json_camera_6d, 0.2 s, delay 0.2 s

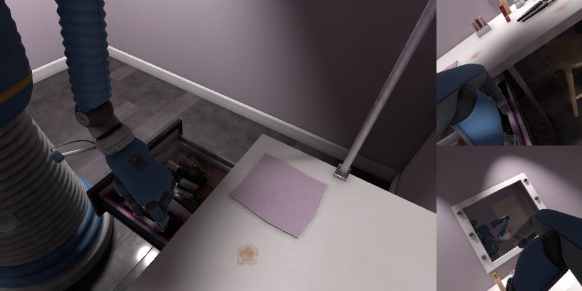R -324 153 368, 95 18 25, 17 36 -92, 154, tips 26 -17 196, 37 167 199, 7 168 200, -22 168 194. L -187 193 785, -3 72 70, -83 -41 39, 32, tips 26 -35 198, 27 -116 199, 11 -71 101, -18 -68 90. Camera 775, 5 -71 -70
{"right": {"position": [-0.324, 0.153, 0.368], "rotation": [0.252, -0.917, -0.309, 0.174, 0.357, -0.918], "gripper": 0.154, "thumb": [0.026, -0.017, 0.196], "index": [0.037, 0.167, 0.199], "middle": [0.007, 0.168, 0.200], "ring": [-0.022, 0.168, 0.194]}, "left": {"position": [-0.187, 0.193, 0.785], "rotation": [-0.562, 0.565, -0.604, -0.827, -0.409, 0.386], "gripper": 0.032, "thumb": [0.026, -0.035, 0.198], "index": [0.027, -0.116, 0.199], "middle": [0.011, -0.071, 0.101], "ring": [-0.018, -0.068, 0.090]}}

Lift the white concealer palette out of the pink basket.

{"right": {"position": [-0.324, 0.153, 0.368], "rotation": [0.252, -0.918, -0.307, 0.175, 0.355, -0.918], "gripper": 0.154, "thumb": [0.026, -0.017, 0.196], "index": [0.037, 0.167, 0.199], "middle": [0.007, 0.168, 0.200], "ring": [-0.022, 0.168, 0.194]}, "left": {"position": [-0.184, 0.190, 0.779], "rotation": [-0.559, 0.570, -0.602, -0.829, -0.401, 0.390], "gripper": 0.017, "thumb": [0.027, -0.046, 0.196], "index": [0.028, -0.106, 0.198], "middle": [0.011, -0.071, 0.101], "ring": [-0.018, -0.068, 0.091]}}
